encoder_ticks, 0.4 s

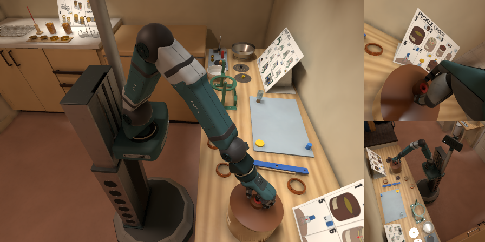R joints 31 19 121 2 0, 508 -254 175, 0 0 -100, 86 -52 0, 23, tips 15 21 124, 14 72 125, 6 45 63. Torso joints 661. Base. Camera 316 -597 872, -10 71 -70, 99 10 -4
2403,2264,3430,2075,2048,23,15,21,124,14,72,125,6,45,63,661,0,0,2048

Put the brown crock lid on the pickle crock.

2405,2273,3432,2065,2046,7,15,47,117,19,45,117,6,45,63,661,0,0,2048
